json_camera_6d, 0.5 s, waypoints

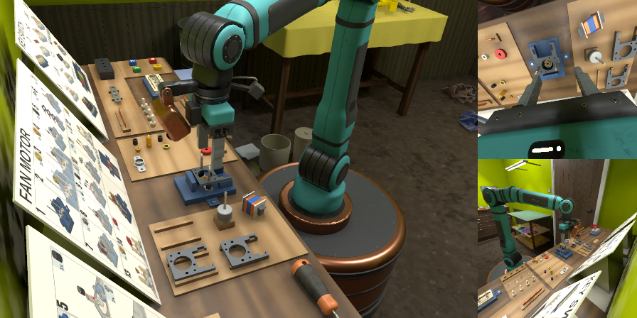R -58 -13 811, -6 82 57, 42 54 -73, 65. Camera 565, 7 -82 -57
{"arm": {"position": [-0.058, -0.013, 0.811], "rotation": [0.906, -0.192, 0.377, 0.419, 0.542, -0.729], "gripper": 0.065}}

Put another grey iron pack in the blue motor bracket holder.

{"arm": {"position": [-0.004, 0.087, 0.697], "rotation": [0.905, -0.195, 0.377, 0.420, 0.541, -0.729], "gripper": 0.065}}
